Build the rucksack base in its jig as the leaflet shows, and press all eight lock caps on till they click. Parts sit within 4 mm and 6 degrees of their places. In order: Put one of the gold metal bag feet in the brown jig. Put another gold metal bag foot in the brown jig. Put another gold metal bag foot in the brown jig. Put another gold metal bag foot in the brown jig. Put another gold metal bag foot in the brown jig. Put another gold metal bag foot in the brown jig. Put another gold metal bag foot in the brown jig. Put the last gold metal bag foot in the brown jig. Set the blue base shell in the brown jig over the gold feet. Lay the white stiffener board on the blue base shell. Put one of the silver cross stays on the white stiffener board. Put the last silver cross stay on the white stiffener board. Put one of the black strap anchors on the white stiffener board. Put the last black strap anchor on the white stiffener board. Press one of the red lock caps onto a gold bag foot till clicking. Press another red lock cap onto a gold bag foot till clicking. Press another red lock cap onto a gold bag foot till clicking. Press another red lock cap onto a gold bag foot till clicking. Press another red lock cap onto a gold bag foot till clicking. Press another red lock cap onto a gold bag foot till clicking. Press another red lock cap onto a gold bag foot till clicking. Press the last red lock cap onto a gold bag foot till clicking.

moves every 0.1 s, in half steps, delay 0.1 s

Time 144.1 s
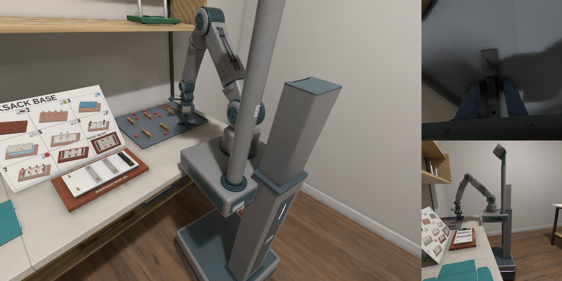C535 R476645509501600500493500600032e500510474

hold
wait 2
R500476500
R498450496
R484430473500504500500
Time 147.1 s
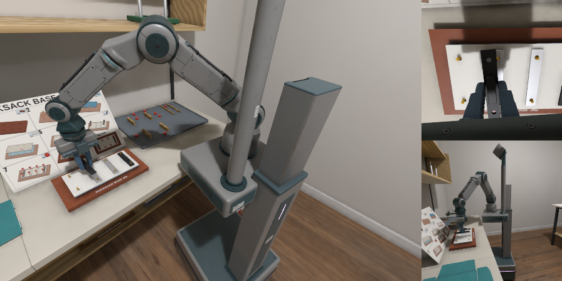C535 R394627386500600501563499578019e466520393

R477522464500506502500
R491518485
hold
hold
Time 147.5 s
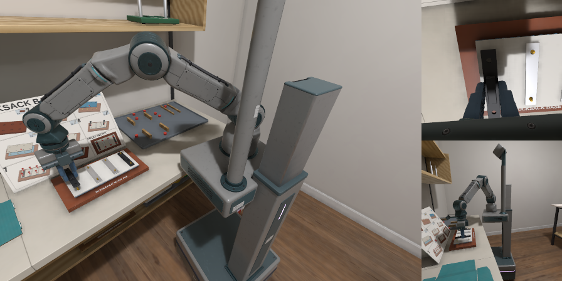C535 R387631376500600501567500574019e462527388

hold
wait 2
R500498502
hold
hold
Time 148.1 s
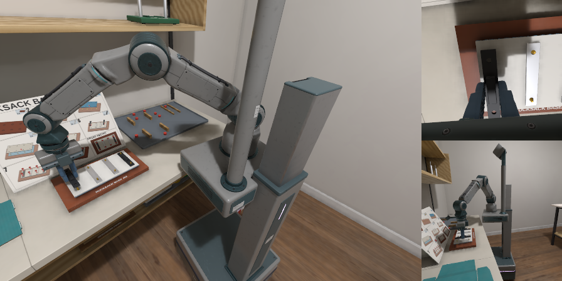C535 R387631376500600500567500574019e462527388

hold
R500512502
R502522502498500500500
R500526502
R500522500
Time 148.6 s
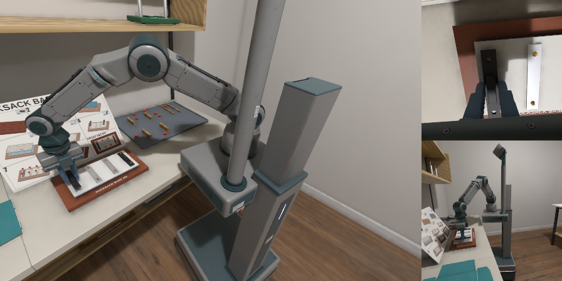C535 R387633377500600500567500574019e462528388

R500518500
R502516500
R500510500
hold
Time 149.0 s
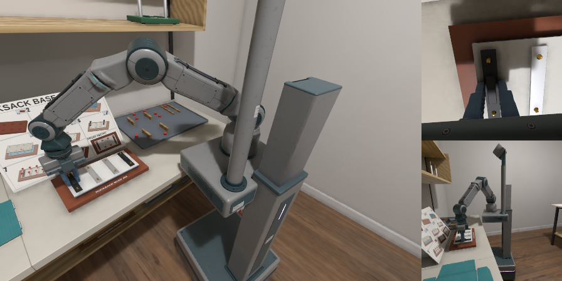C535 R387637377500600500567500574019e460530388

R500500500
hold
R502500500500500500512
hold
hold
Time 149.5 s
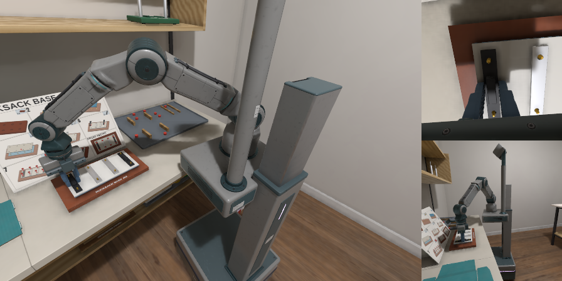C535 R387637377500600500567500574030e460531388

hold
R500496502
R502478504
R507458513500502500500e516472501
R529460546500504500500
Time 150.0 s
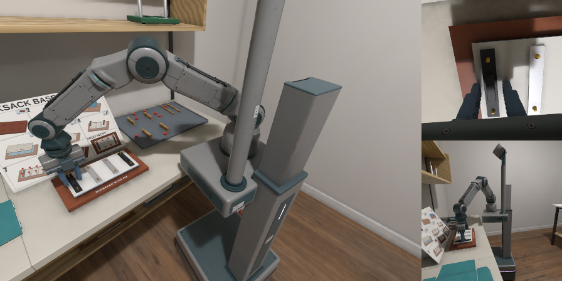C535 R387635377500600500567500574031e461530388

R550478582500508500500
R564492609500510500500
R568498611500508500500
R568500610500508498500
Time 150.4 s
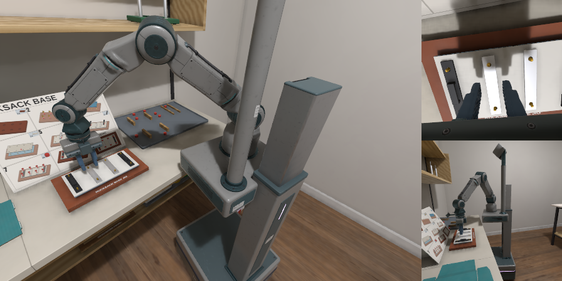C535 R398630394499600500571501570031e466518394

R566500611500510498500
R566500611500510500500
R568500611500510500500
R568498610500510498500
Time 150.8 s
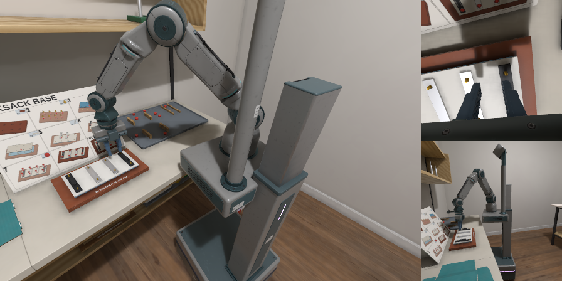C535 R412631417499600499575501566031e472509406

R566498611502508498500
R566500611502508500500
R568500611500510500500
R568500610500510500500e520486554
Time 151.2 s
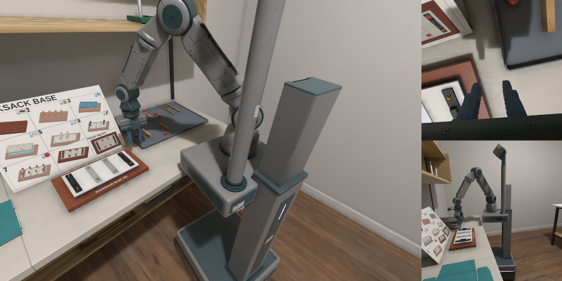C535 R426631439500600500579500561031e477504418

R566500609500510498500
R566500609500508498500
R564500609500508500500
R559504599500508500500
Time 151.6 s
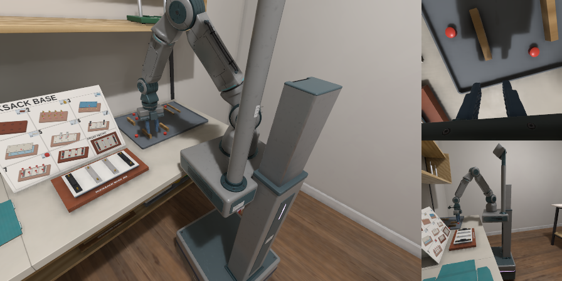C535 R440631462500600499583500555031e481501430

R550508582502508500500
R534520557
R520526532
R507520513500502500500
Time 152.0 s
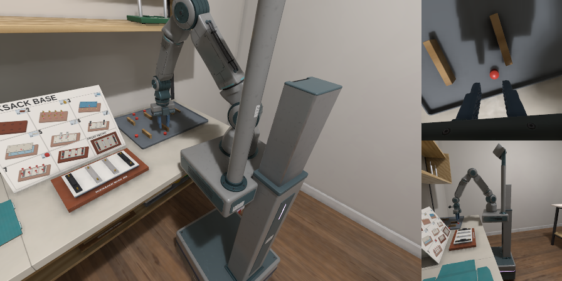C535 R449633477500600500586500552031e484501441

hold
R500500500
hold
R500502500
R500512498
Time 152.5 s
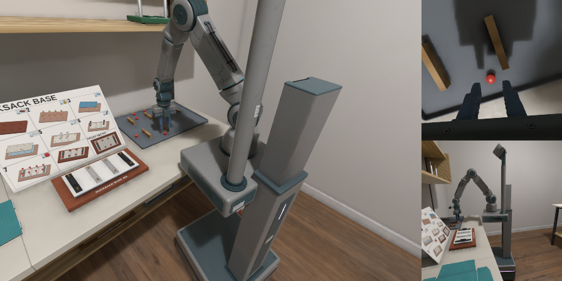C535 R450635478500600500586500551031e483503443

R498524498500498498500
R498532498
R498534500
R502530500
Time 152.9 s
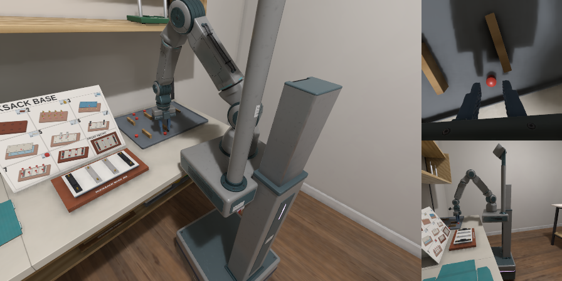C535 R450639477501600500585499552031e480505444

R502524500
R500514498
hold
R500500500
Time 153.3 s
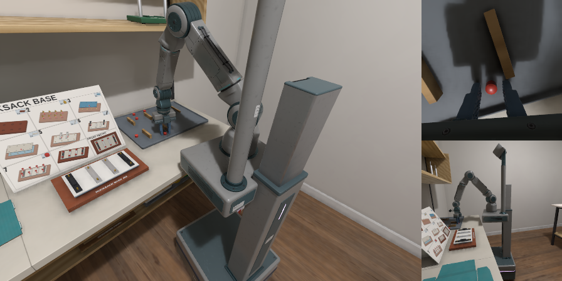C535 R450644477501600500586499552031e478509446

R500500500500500500469
hold
hold
hold
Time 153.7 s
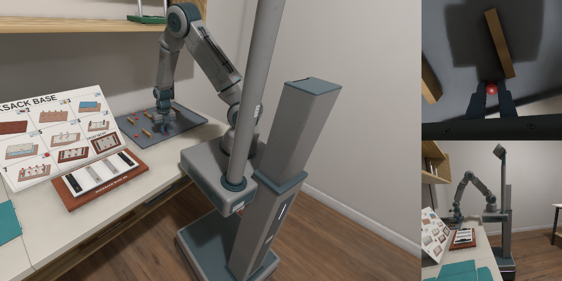C535 R450645477501600500586499552016e478509446

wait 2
R500474502
R496450498
R482432473
R462434445
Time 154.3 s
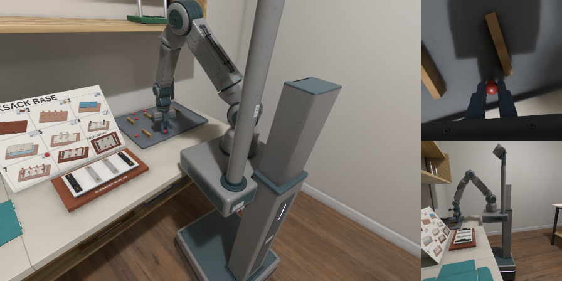C535 R449640477501600500586500552016e480506444

R442454419
R429478404500500500500
R424492394
R422494392
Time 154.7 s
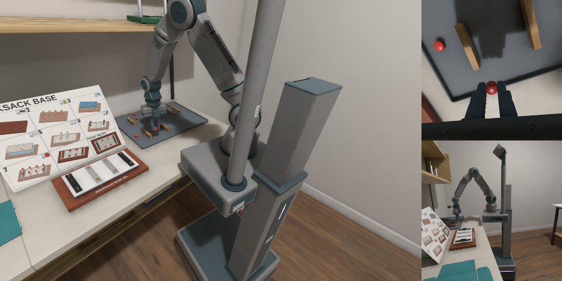C535 R439630463501600500586499552016e481501431

R424494392
R424492396
R424492396e477522434
R424492394
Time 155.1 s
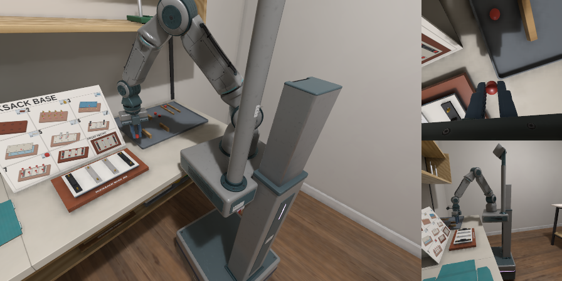C535 R422628441501600500586499552016e476504418

R422492394
R422492394500500502500
R424494394
R424494394
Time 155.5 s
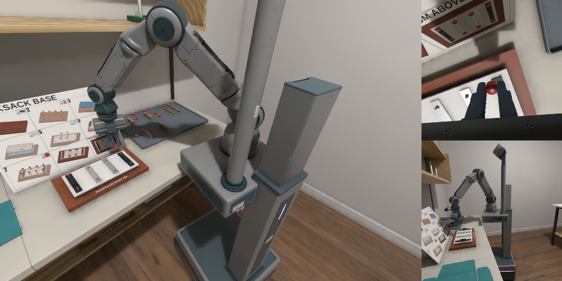C535 R406627419500600500586500552016e471510405

R424494396
R424492396
R429494402
R438500413
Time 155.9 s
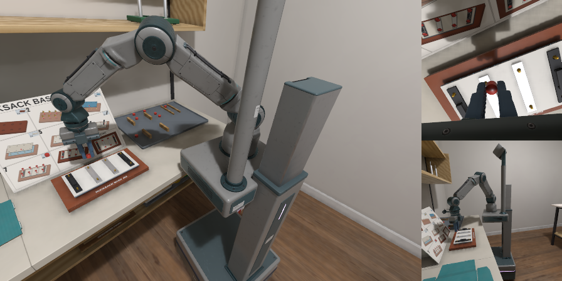C535 R390625397500600500586500552016e465520395

R456514440
R473522466
R489518487
R496506496
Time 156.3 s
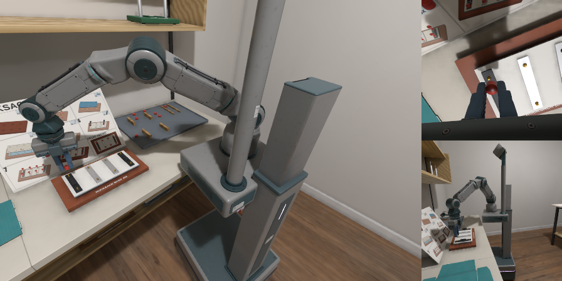C535 R380627384500600501586500552016e459531390

hold
hold
R502514502
R502526502
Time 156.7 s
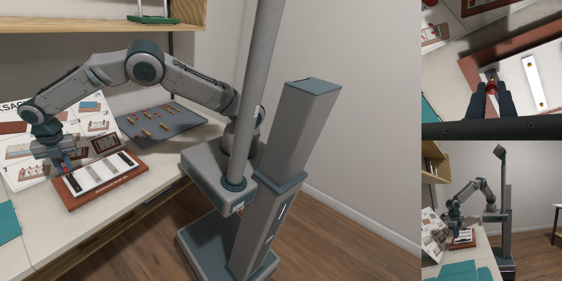C535 R379628383500600500586500552016e459532390

R502530502
R502526502
R502524502
R500524500
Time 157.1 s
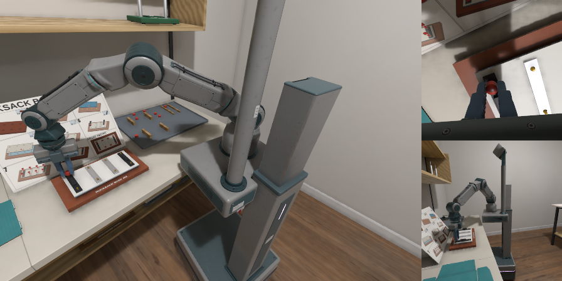C535 R380634383500600500586500552016e458534389

R500524500
R502526500500502498500
R502528500
R502526502500500498500
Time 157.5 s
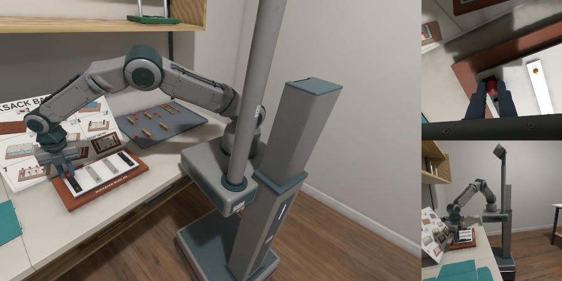C535 R380636383499600500586501551016e457536389

hold
hold
R502514502
R502504502500500498512
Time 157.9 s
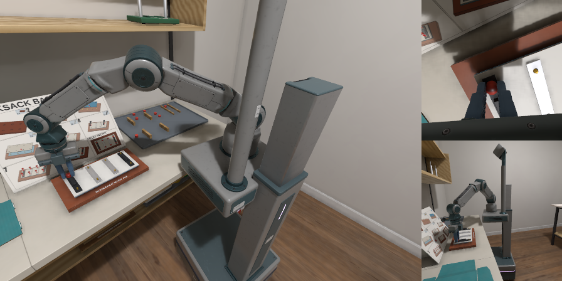C535 R380636383499600500586501551016e457536389

R502502502
R500492502
R504474506500498500500
R507462519500492500500
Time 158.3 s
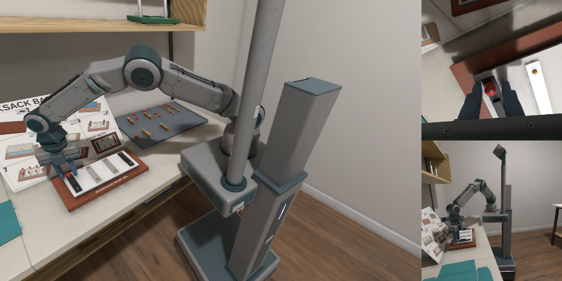C535 R380635384500600500586500551028e457536390

R522470554500476500500
R539486589500460500500e517446543
R550498612500452500500
R551498614500448500500
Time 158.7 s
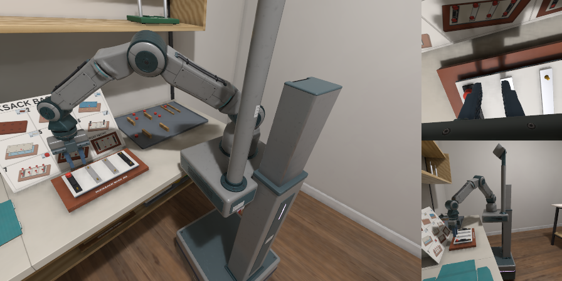C535 R385631397500600500574500568028e460527395

R553498614500448500500
R553498614500448500503
R553500614502448500500
R551500614502448500500
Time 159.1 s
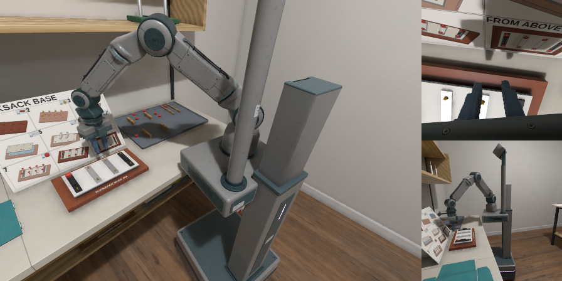C535 R397630420500600500544500590031e464517410

R551500614500448500500
R549498616500448498500
R547498616500448498500
R541500615500448500500
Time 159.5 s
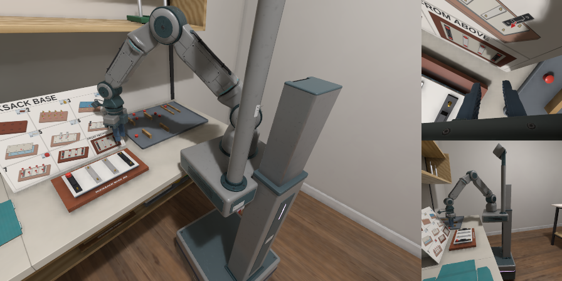C535 R407630444500600500508500600031e469512426

R534504609500452500500
R527508594502460500500
R517518564502472500500
R509526535500484500500
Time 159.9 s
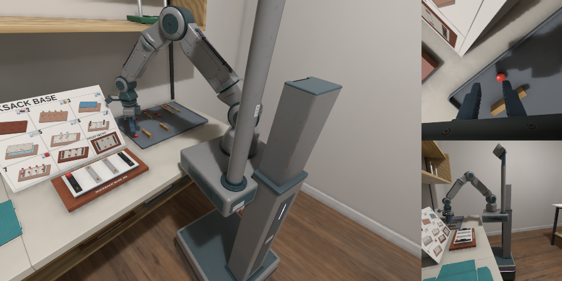C535 R414632465500600501477499597031e473511442

R503520514
hold
hold
R500500498
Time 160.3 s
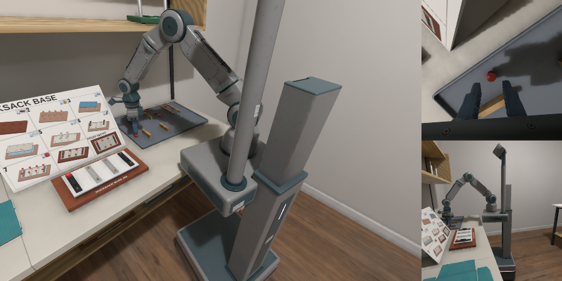C535 R415635468500600500473500596031e472513446

hold
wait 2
R500500498
hold
hold
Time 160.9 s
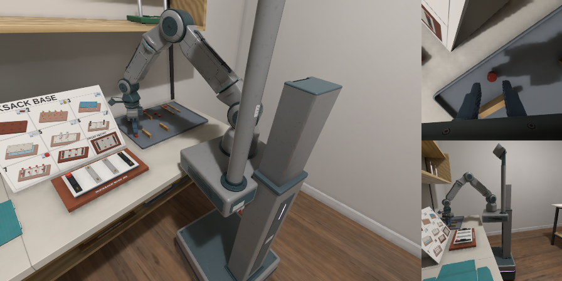C535 R415635467500600501473500596031e472513445

hold
R500512502
R498526502500498502500
R498534502
R498534502
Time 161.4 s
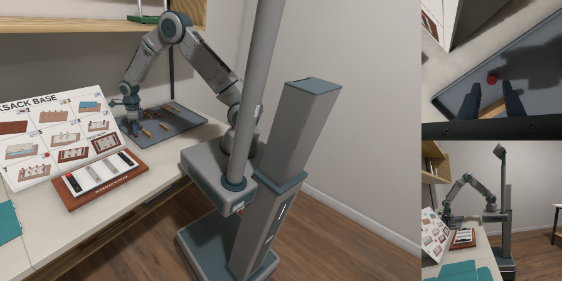C535 R415638468500600500472499596031e471515446

R500530500
R500526500
R500514500
hold
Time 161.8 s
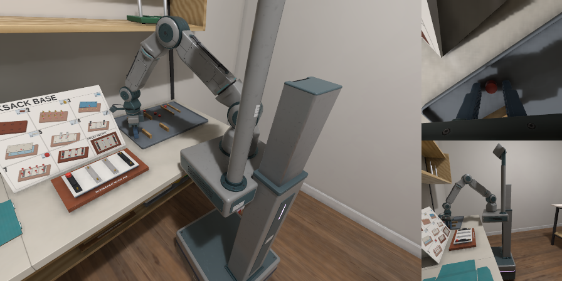C535 R414644468499600500472499596031e469519447

hold
R502500500500500500469
hold
R500500500
hold
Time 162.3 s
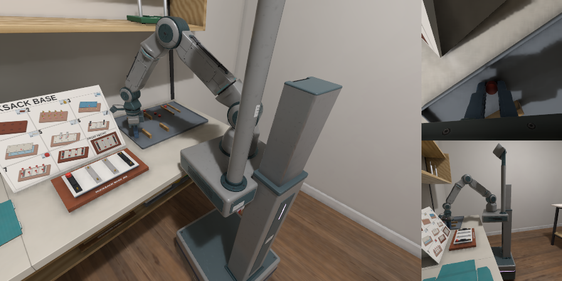C535 R414644468499600501472499596016e468519448

hold
hold
R500476500
R498450496
R492430471e523460468
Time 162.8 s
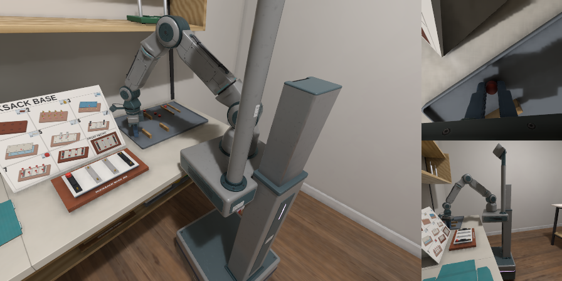C535 R414641468499600501472499596016e469518447

R485428439e518462449
R473444406500500498500
R467468385
R461482377
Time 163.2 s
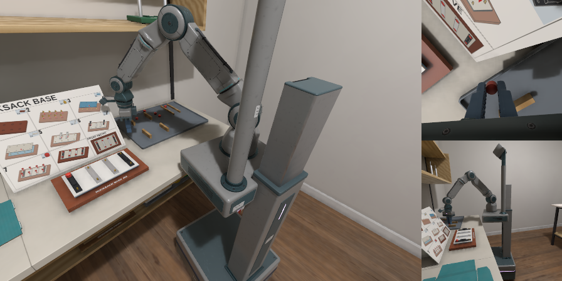C535 R410629454500600501472499596016e473511438

R459486377498500500500
R459486377
R459488377
R459490377
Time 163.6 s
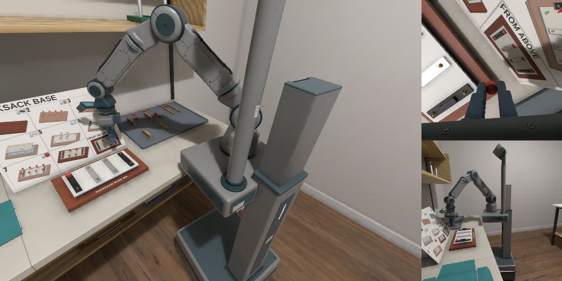C535 R401626428500600500472500596016e470511425

R461494377
R465498385
R468504397498502500500
R477514428
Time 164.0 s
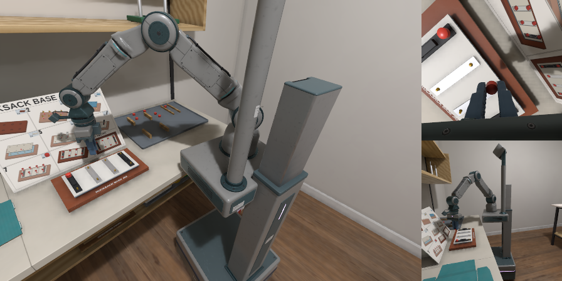C535 R393625404500600500472500596016e466515413

R487522459
R495518484
hold
hold
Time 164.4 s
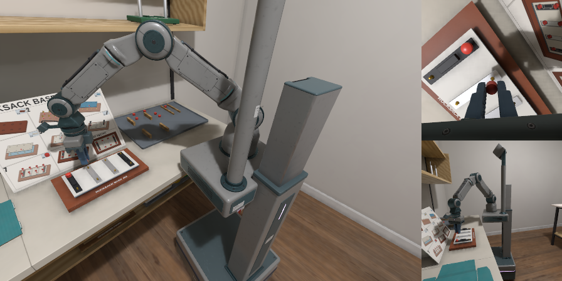C535 R391628395500600499473501596016e462520408

hold
hold
hold
R500498502
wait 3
R502514502502498500500
R502528502
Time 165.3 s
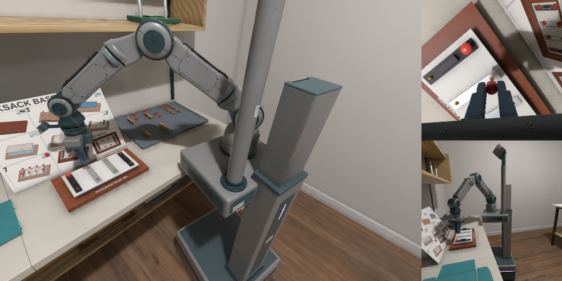C535 R391628396500600499473501596016e462520408

R502532500
R502528500
R502526500
R500526500
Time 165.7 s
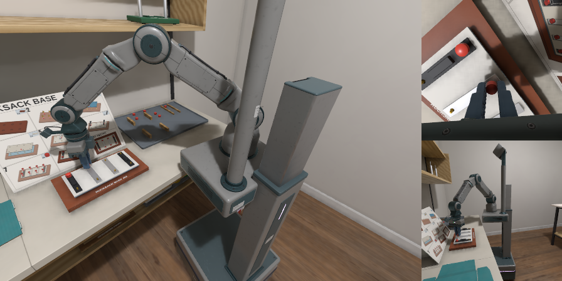C535 R391634396500600500472500596016e460523407

R500524500
R502528500
R502530500
hold
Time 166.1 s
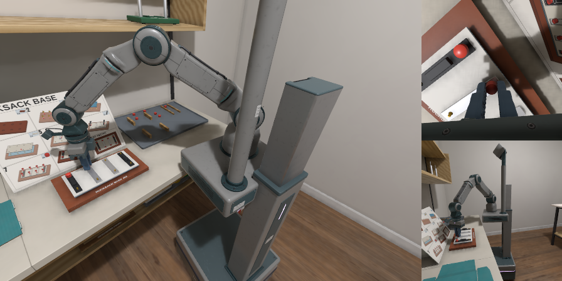C535 R391636396499600500472500596016e460524407

hold
R502514500
R502504500500500498512
R502502500
hold
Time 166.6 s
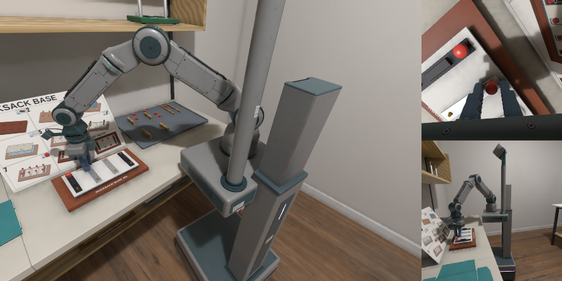C535 R391636396500600500472500596028e460524407

hold
R500494502
R503478510
R510462525
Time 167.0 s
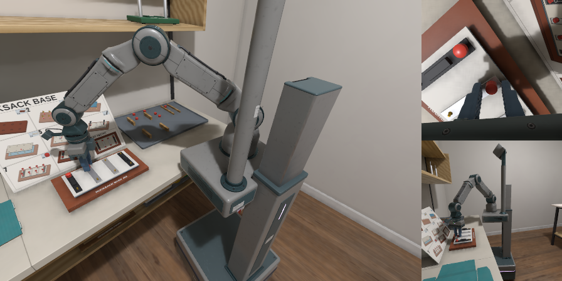C535 R391635396500600500472500596028e460524407

R527468564
R540488603e524462548
R549500626
R548500628
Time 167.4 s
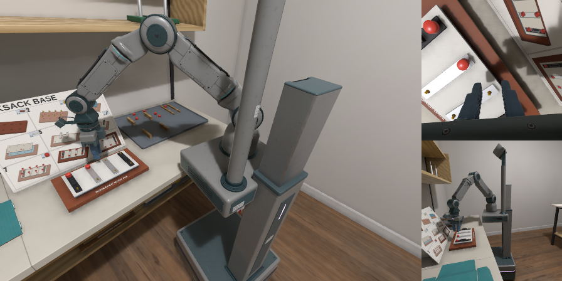C535 R397631411500600500472500596028e464517413

R546498630
R542500632
R540500631
R538500631
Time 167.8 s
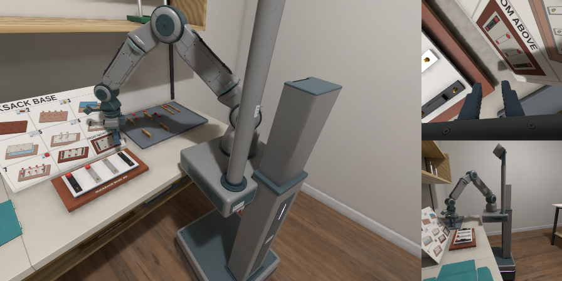C535 R407631438500600500472500596028e469511428

R534500633
R532500633500500498503
R528500635
R526500634
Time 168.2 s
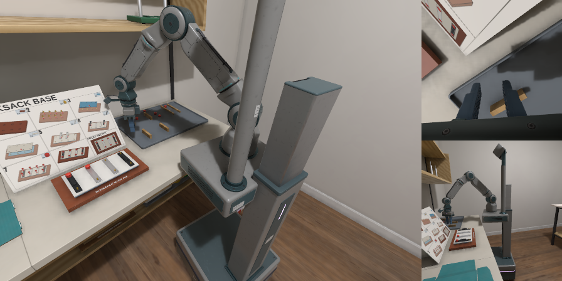C535 R414631465501600500472501596031e473511442

R524500636
R520500636
R518500636
R518502636
